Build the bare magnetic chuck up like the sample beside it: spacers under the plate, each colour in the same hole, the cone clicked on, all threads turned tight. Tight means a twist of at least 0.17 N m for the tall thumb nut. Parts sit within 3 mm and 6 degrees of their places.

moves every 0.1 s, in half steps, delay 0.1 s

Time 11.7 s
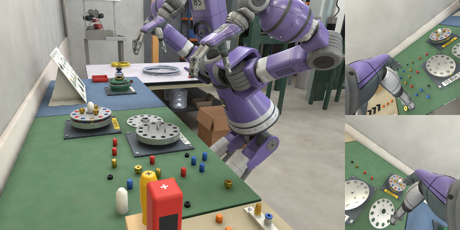C520 R479531519500600500405500470096t515488623i521606624m504606625r487607622e479505595 L530536440500600500595500530096t515512623i521394624m504394625r487393622e619521456

hold
B500501500
B499504500
B499508500
B498513500
B497517500
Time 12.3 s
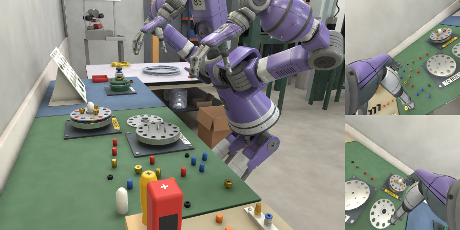C520 R480531518500600500405500470096t515488623i521606624m504606625r487607622e480505594 L530536439500600500595500530096t515512623i521394624m504394625r487393622e619521455

B496521500
B496524500
B496527499
B495530499
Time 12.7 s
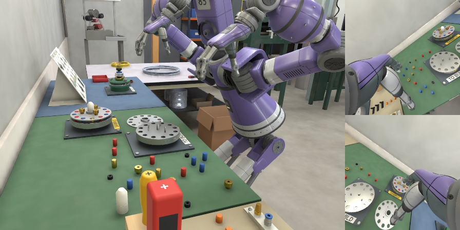C520 R484531510500600500405500470096t515488623i521606624m504606625r487607622e484505586 L534536431500600500595500530096t515512623i521394624m504394625r487393622e623521447

B494533500
B494535500
B494537500
B494538499
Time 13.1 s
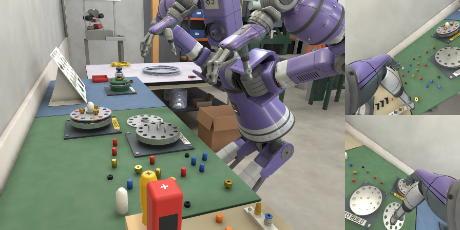C520 R490531497500600500405500470096t515488623i521606624m504606625r487607622e490505573 L540536419500600500595500530096t515512623i521394624m504394625r487393622e630521434

B494538499
B494538500
B494538500
B494538500
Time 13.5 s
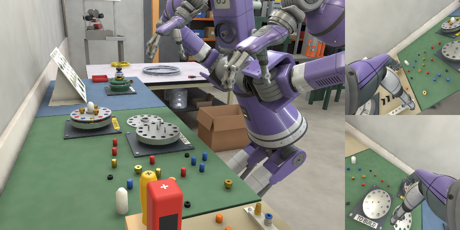C520 R497531484500600500404500470096t515488623i521606624m504606625r487607622e498505559 L547536405500600500595500530096t515512623i521394624m504394625r487393622e637521419

B494536499
B494535499
B494534499
B495531500
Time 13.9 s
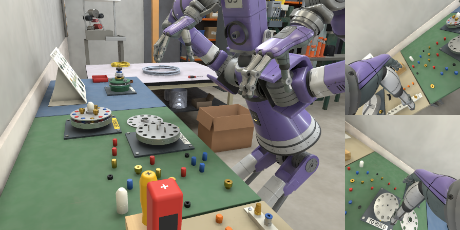C520 R504531470500600500404500471096t515488623i521606624m504606625r487607622e505505545 L554536391500600500596500530096t515512623i521394624m504394625r487393622e644521405

B495527500
B496524500
B496521500
B497517500
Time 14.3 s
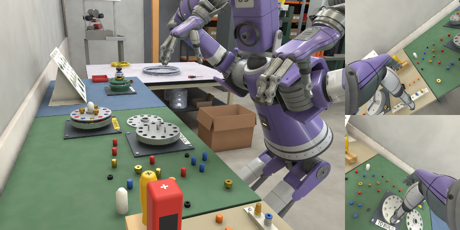C520 R510531458500600500404500471096t515488623i521606624m504606625r487607622e510505534 L560536379500600500596500530096t515512623i521394624m504394625r487393622e649521394

B498513500
B499509500
B499505500
hold
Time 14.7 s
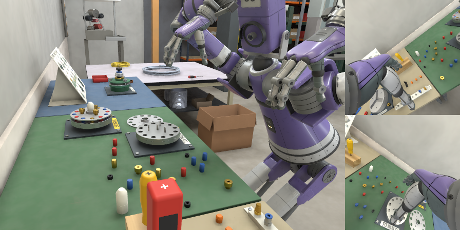C520 R513531452500600500404500471096t515488623i521606624m504606625r487607622e513505528 L563536373500600500596500530096t515512623i521394624m504394625r487393622e652521389

hold
hold
hold
hold
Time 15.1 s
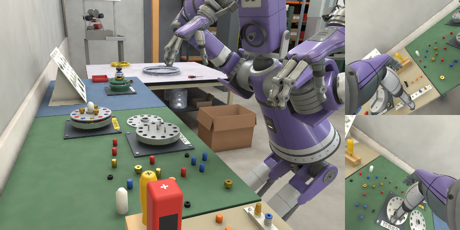C520 R513531452500600500404500471096t515488623i521606624m504606625r487607622e513505528 L563536373500600500596500530096t515512623i521394624m504394625r487393622e652521388

hold
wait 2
L498502498
L493508495502502500500e494512487
L485516490502506500500e485524474
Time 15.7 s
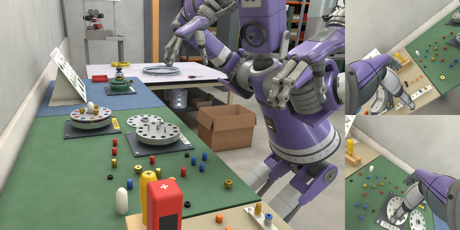C520 R513531452500600500404500471096t515488623i521606624m504606625r487607622e513505528 L563537372500600500596500529096t515512623i521394624m504394625r487393622e652521388

L478524485504510502500e476536463
L468530484504512502500e467544456
L458536485504514502500e454550450
L445544489504518500500e440560444
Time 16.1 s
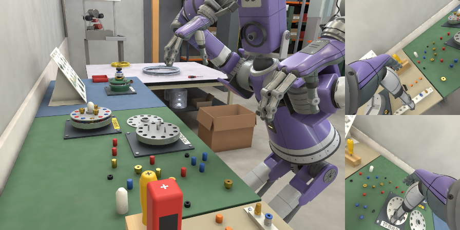C520 R513531452500600500404500471096t515488623i521606624m504606625r487607622e513505528 L557542370499600503598501522096t515512623i521394624m504394625r487393622e647528381

L434548494504520500500e427568442
L423548503504522500500e416568447
L418546512500522500500e411562457
L414542524498524500500
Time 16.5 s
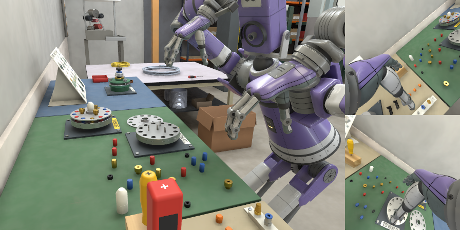C520 R513531452500600500404500471096t515488623i521606624m504606625r487607622e513505528 L542552369499600506600501507096t515512623i521394624m504394625r487393622e632542369

L415536532498524500500
L417532538496522501500e403540484
L422526543494520501500e412528493
L432518544494518501500e424522499
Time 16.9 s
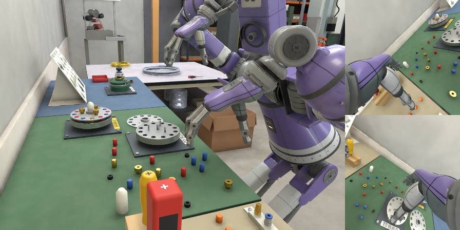C520 R513531452500600500404500471096t515488623i521606624m504606625r487607622e513505528 L524560376500600504599500490096t515512623i521394624m504394625r487393622e611553363

L443514539494516501500
L458510531496512501500
L475506521498508500500
L489502509498504500500
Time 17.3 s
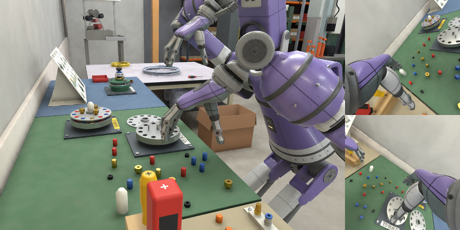C520 R513531452500600500404500471096t515488623i521606624m504606625r487607622e513505528 L513562383500600501598500479096t515512623i521394624m504394625r487393622e596557363

hold
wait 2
Lm500501500
Li498500500m500515500r500508501
Li496500500m500547485r500538496
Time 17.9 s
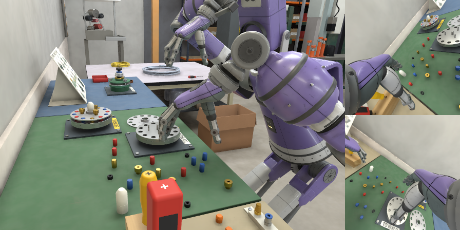C520 R513531452500600500404500471096t515488623i521606624m504606625r487607622e513505528 L512562384500600500598500478096t515512623i521394624m504394625r487393622e594557364

Li495500500m501555465r502563471
Lm502542453r502554450
Li498500500m502518464r503528454
Lr501505473
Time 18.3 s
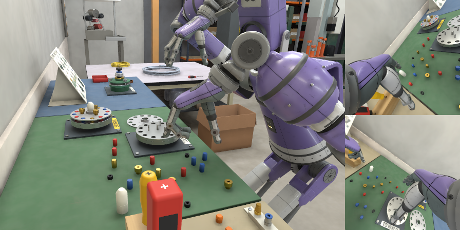C520 R513531452500600500404500471096t515488623i521606624m504606625r487607622e513505528 L512562384500600500598500478074t515512623i516395624m505451592r489455595e594557364

hold
Lr500499495
hold
Ri501500500r500492501
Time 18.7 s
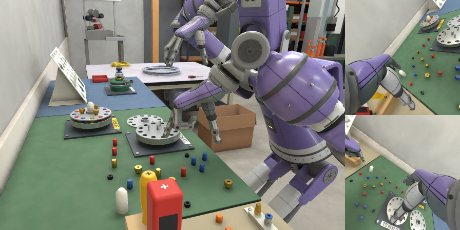C520 R513531452500600500404500471096t515488623i521606624m504606625r487607622e513505528 L512562384500600500598500478072t515512623i516395624m506457575r490460567e594557364

Ri502500500m501500500r500462496
Rm502500500r502437471
Rm502500500r502446450
Ri501500500r503472454
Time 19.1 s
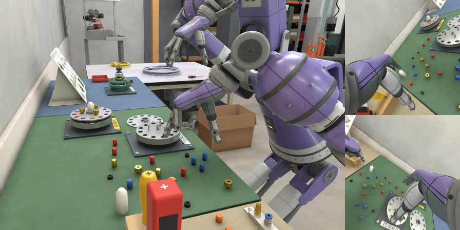C520 R513531452500600500404500471096t515488623i523605624m505606625r488553606e513505528 L512562384500600500598500478072t515512623i516394624m506457575r490460566e594557364

Rr501495472
Rr500500490
Rr500501495
R486498512500498500500t500505501i500491501m500494500 L500508500t500495501i500505501
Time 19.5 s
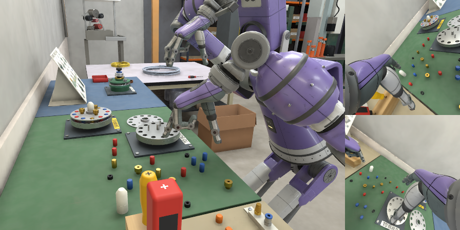C520 R513531452500600500404500471096t515488623i524605624m506606625r490540567e513505528 L512562384500600500598500478072t515512623i516394624m506457575r490460566e594557364

R463494536500496500500t500511501i500486501m500489500 L500522502t500489501i500510501
R443492553500494500500t500511501i500486500m500488500 L500532502t500488501i500511501
R438490559500492500500t500512500i500489500m500488500 L500534502t500489500i500513496
R440490557500492500500t500512500i500488500m500488500 L502534500t500490494i500513488
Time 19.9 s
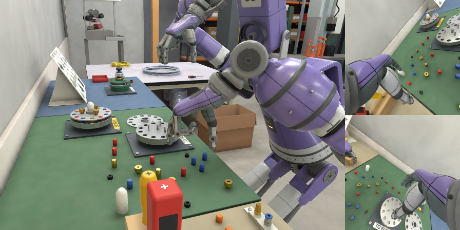C520 R504530460500600500405500467079t515499624i524590625m506595625r490540566e511508535 L512567384500600500598500478055t515501624i516406625m506457575r490460566e596558364

R440490557500494500500t500513500i500487500m500488500 L502532498t500488487i500514483
R440490557500494500500t500513500i500488500m500488500 L500532498t501489484i501510487
R438492557500494500500t500511500i500495500m500488500 L498532500t501491488i501510494
R438492557500494500500t500510500i500495500m500490500 L500532502t501489493i501510498
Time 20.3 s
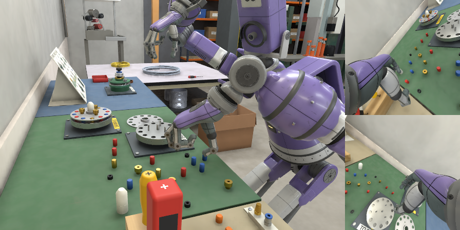C520 R492528472500600500407500463049t515514624i524576625m506580625r490540566e509513548 L513574384500600500598500478031t516486611i516423608m506457575r490460566e600559363

R438490559500492500500t500502500i500496500m500495500 L500532500t501490497i501505499
R438490559500492500500t500503500m500497500 L500532500t500496499i501503499
R440490557502494500500m500498500 L500532500t500495498i502508497m500500497r500500498
R441492555502494500500t501513498i499494499m500493498r500500498 L500532500t500501500i500501501m500500499r500501500
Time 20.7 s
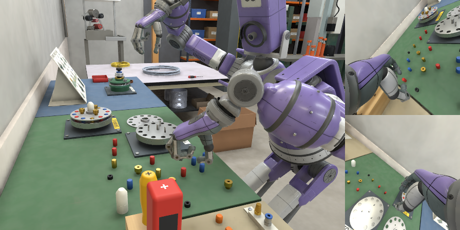C520 R478525485500600500410500457037t515520624i524571625m506572625r490540566e509518557 L512581384500600500598500478018t517477606i517431607m506457575r490460566e602560363

R441492555500494502500t500501500i500499500m500499500r500500501 L500530500t500498500r500500501
R443496555500494502500t500499500i500501500m500501500r500500501 L500530500t500496500i500503500r500499500
R447502552500494500500r500500501e505510523 L500532500t501488496i502511495m500500497r500500497
R461506535500496500500 L500532500t501500500i499499500m500500501r500500501
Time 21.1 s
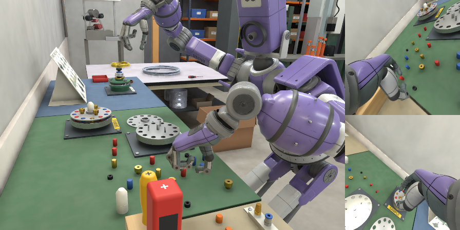C520 R466524496500600500412500453032t515523624i523570625m506570625r490540566e510521562 L512588384500600500598500478012t517473606i518435607m506457574r490459566e605561363

R482504516m500501500 L500532500t500503501i499494502r500500501
R496500503 L500532500r500500502
L500532498
L500530500
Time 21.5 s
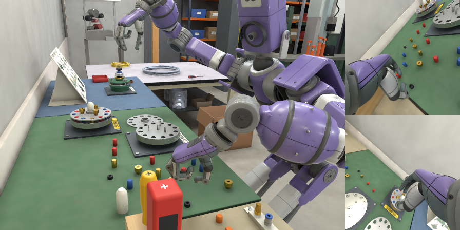C520 R462525500500600500412500452034t515522624i523571625m506571625r490540566e510522564 L512594384500600500598500478013t517473606i517432608m506457574r490460566e606562364

L500532500
L500532500
L500532500
L500524500
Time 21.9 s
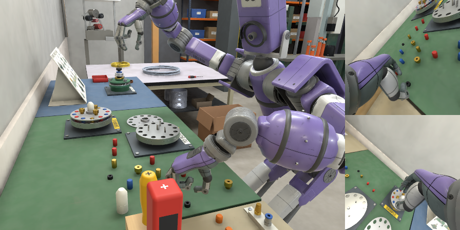C520 R462525500500600500412500452034t515522624i523571625m506571625r490540566e510522564 L512602384500600500598500478014t517474606i517432608m506457574r490460566e608563364

L500512500
hold
hold
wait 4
L498516498t500495500i500505500
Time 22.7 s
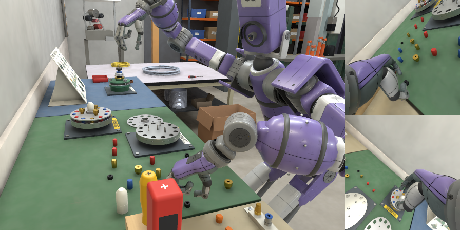C520 R462525500500600500412500452034t515522624i523571625m506571625r490540566e510522564 L512604384500600500598500478014t517474606i517432608m506457574r490460566e608563364

L495532495
L496536498502500500500i500505500
L500528500i501505500
L500518500i500505500
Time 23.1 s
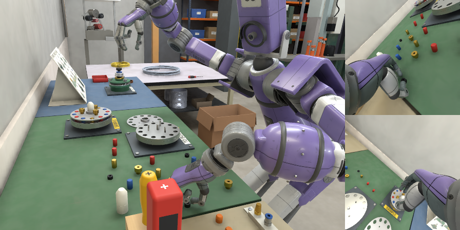C520 R462525500500600500412500452034t515522624i523571625m506571625r490540566e510522564 L512610384500600501598500478007t517469606i518437608m506457574r490460566e608565364

L500510500t501499500i501505500
Lt500499500i500501500
Lt500499499i500502499m500500499r500500499
Lm500500497r500500497
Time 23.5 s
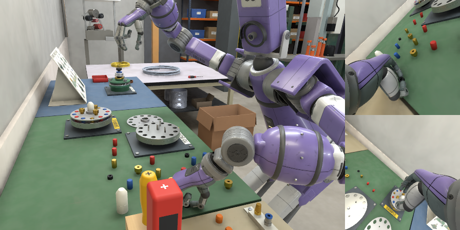C520 R462525500500600500412500452034t515522624i523571625m506571625r490540566e510522564 L512612384500600501598500478005t517468606i518440608m506457574r490460566e608566364

Lt500497499i500504499
Lm500500497r500500497
Lm500500497r500500497
Lm500500497
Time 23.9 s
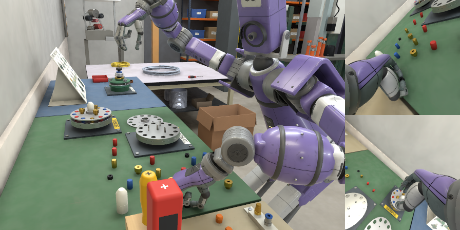C520 R462525500500600500412500452034t515522624i523571625m506571625r490540566e510522564 L512612384500600501598500478004t517468606i518441608m506457571r490460563e608565364

L500496500i501504498m500500497r500499498
L500486500m500500497r500499498
L499474506t500497498m500499498
L494468533500506500500r500499498e486496498
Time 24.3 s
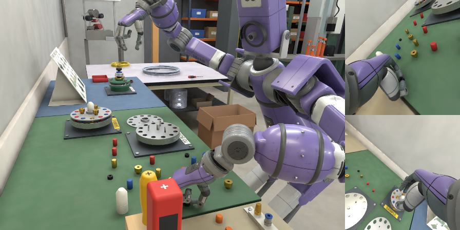C520 R462525500500600500412500452034t515522624i523571625m506571625r490540566e510522564 L512610384500600501598500478004t517467607i518441608m506457567r490459560e608565364

L486466567500510500500m500499499
L481468588500514500500
L480478594500514500500
L480482596500514500500m500500499
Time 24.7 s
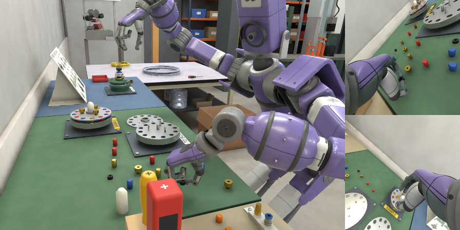C520 R462525500500600500412500452034t515522624i523571625m506571625r490540566e510522564 L509603398500600500596500471004t517467606i518441608m506455566r490458558e602567364

L480482598500514500500r500500499
L479480600500516500500
L479480600500516500500
L479480600502516500500e418512530
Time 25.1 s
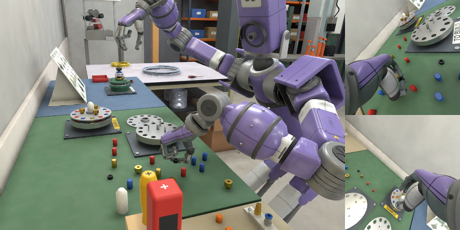C520 R462525500500600500412500452034t515522624i523571625m506571625r490540566e510522564 L505600417500600500592500462004t517467606i518441608m506455565r490458558e587573368

L480482596502514500500
L480482596500514500500
L480482598500514500500
L479482600500516500500
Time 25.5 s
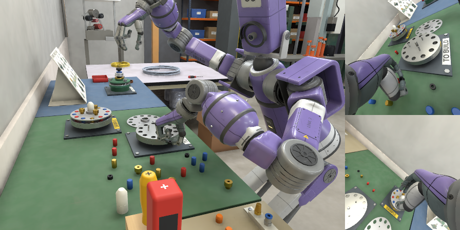C520 R462525500500600500412500452034t515522624i523571625m506571625r490540566e510522564 L500595441500600500587500451004t517467606i518441608m506455565r490458557e569576375

L480480598500516502500
L480480598500514502500
L480482596502514500500
L480482596502514500500
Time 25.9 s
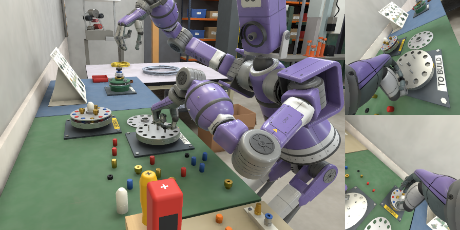C520 R462525500500600500412500452034t515522624i523571625m506571625r490540566e510522564 L495591462500600500581500441004t517467606i518441608m506455565r490458557e551576388

L480484594500514502500e443482566
L484502583500512502500e457488557
L488518567502510500500
L494516535502506500500
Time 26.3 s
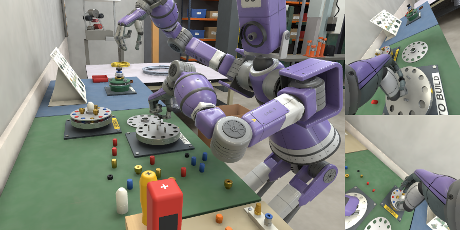C520 R462525500500600500412500452034t515522624i523571625m506571625r490540566e510523564 L491590481500600500575500434004t517467606i518441608m506455565r490458557e539573402

hold
hold
hold
hold
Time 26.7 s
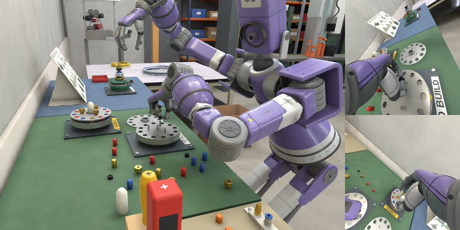C520 R462525500500600500412500452034t515522624i523571625m506571625r490540566e510523564 L491591484500600501574501432004t517467606i518441608m506455565r490458557e538574405

L498504500
L496508501
L498512502
L500514500
L500512500
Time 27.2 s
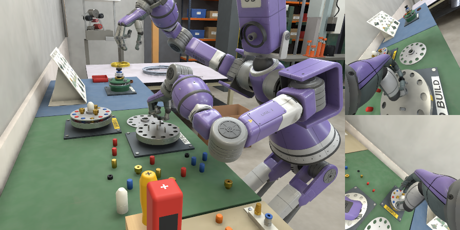C520 R462525500500600500412500452034t515522624i523571625m506571625r490540566e510523564 L490593484500600501574501432004t517467606i518441608m506455565r490458557e538575405

L500508500
hold
hold
hold
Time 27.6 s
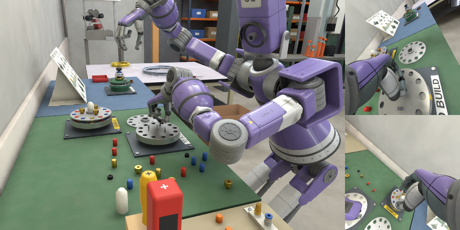C520 R462525500500600500412500452034t515522624i523571625m506571625r490540566e510523564 L490594484499600501574501432004t517467606i518441608m506455565r490458557e539576405

L500510500
L500518500
L500520500
L500516500
L500512500
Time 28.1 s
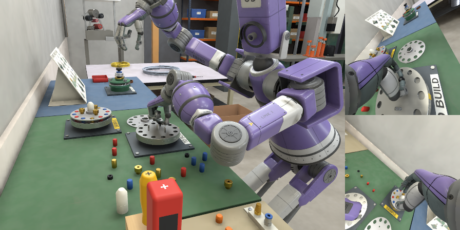C520 R462525500500600500412500452034t515522624i523571625m506571625r490540566e510523564 L490597484500600501574501432004t517467606i518441608m506455565r490458557e539577405

L500506500
L500502500
hold
hold
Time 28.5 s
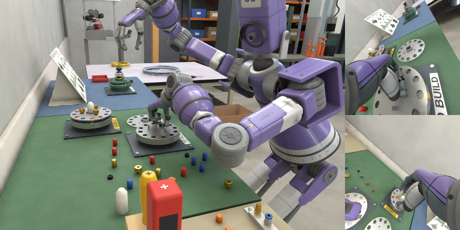C520 R462525500500600500412500452034t515522624i523571625m506571625r490540566e510523564 L490599484500600501574501432004t517467606i518441608m506455565r490458557e540578405

L500500500500502500500t500498499
Lt500499500i500501500
Lt500501500i500499500
L500494500t500502500i500498500
L500472500t500503500
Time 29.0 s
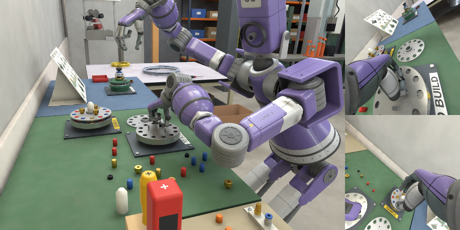C520 R462525500500600500412500452034t515522624i523571625m506571625r490540566e510523564 L491599484500600501573501432005t517468607i518440609m506455565r490458557e540578405

L498450498t500503501i500498500
L492450481498492500500t500505501i499493500m500501502r500501502
L483460462500482500500t500504500i499493499m500501505r500501505
L475484444500472500500t500503499m500501507r500501506
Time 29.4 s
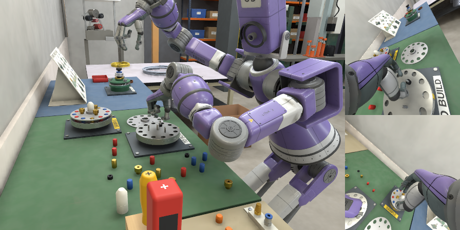C520 R462525500500600500412500452034t515522624i523571625m506571625r490540566e510523564 L489590481499600500576501435012t517473607i518435609m506456566r490459558e538574405

L470504434500468500500m500500506r500501506
L466514429500466500500m500500504
L467516427500464500500
L468516430500464500500m500500501r500500501
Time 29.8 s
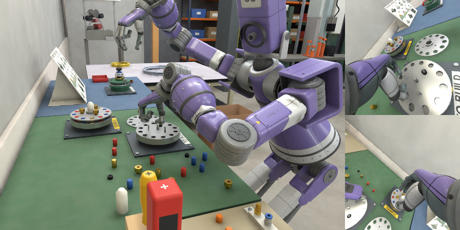C520 R462525500500600500412500452034t515522624i523571625m506571625r490540566e510523564 L483590467499600501589501454015t517474606i517432608m506457573r490460565e541573399

L467516427500464500500
L466514429498466500500e515494480
L468514430498466500500
L468514430500466500500
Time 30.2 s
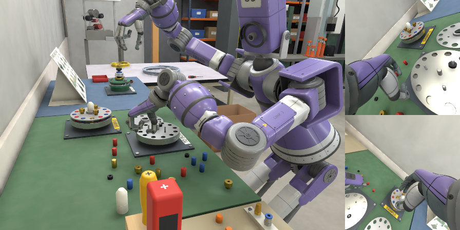C520 R462525500500600500412500452034t515522624i523571625m506571625r490540566e510523564 L477593454500600500597500476015t517474606i517432608m506457574r490460566e545574394

R500502500 L468516430500466500500
L467516427500464500500
L466514429500464500500
L466514429498464500500
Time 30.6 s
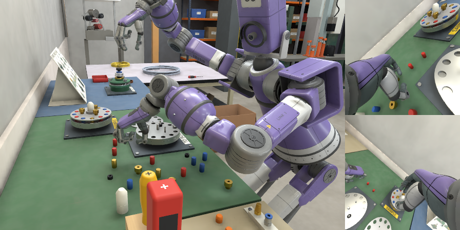C520 R462525500500600500412500452034t515522624i523571625m506571625r490540566e510523564 L470597438500600501600500502015t517474606i517432608m506457574r490460566e548574391

L468514432498466502500
L466514429500466502500
L467516427500466500500
L470522434498468500500
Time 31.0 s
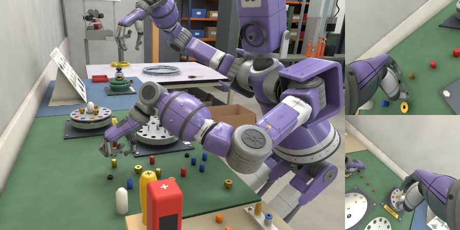C520 R462525500500600500412500452034t515522624i523571625m506571625r490540566e510523564 L462600421500600501595500531015t517474606i517432608m506457574r490460566e548574391

L476524449498474502500
L486518470500484502500
L495506489500494500500
hold
